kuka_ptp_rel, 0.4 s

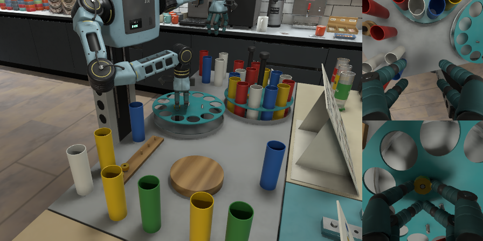R joints 42 30 -64 109 -129 100 120, 391 -79 86, 0 1 -100, -60 80 1, 20, tips 18 -18 130, 19 18 131, -19 6 127, -19 -5 127. L joints 120 77 -100 130 -72 101 -38, 348 272 331, 0 0 -100, -5 -100 0, 50, tips 19 33 131, 19 -33 131, -19 -33 131, -19 33 131. Torso joints 758. Base. Camera 969 -907 593, -50 71 -50, 82 58 0

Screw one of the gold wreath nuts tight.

R: PTP_REL {A1 -3.32, A2 -0.82, A3 4.12, A4 -0.13, A5 -2.32, A6 2.25, A7 20.33}
R: GRIP(4.7)
L: PTP_REL {A1 -0.02, A2 -0.04, A3 -0.01, A4 -0.05, A5 -0.02, A6 -0.01, A7 -0.02}
L: GRIP(50.1)
